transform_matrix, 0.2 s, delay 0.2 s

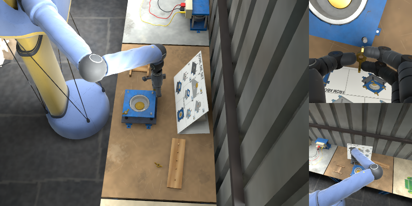R 698 -431 119, 1 -1 -100, -12 99 -1, 9, tips 0 -19 159, 15 13 161, -15 12 160. Base. Camera 677 -1592 1811, 0 54 -84, 100 -1 -1
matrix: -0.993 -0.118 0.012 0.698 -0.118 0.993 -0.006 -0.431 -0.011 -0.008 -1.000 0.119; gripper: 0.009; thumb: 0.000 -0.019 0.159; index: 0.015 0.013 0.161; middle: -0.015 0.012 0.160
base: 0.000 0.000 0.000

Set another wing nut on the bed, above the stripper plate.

matrix: -0.982 -0.187 0.011 0.690 -0.187 0.982 -0.004 -0.424 -0.010 -0.006 -1.000 0.119; gripper: 0.000; thumb: 0.000 -0.016 0.158; index: 0.015 0.008 0.158; middle: -0.015 0.009 0.158
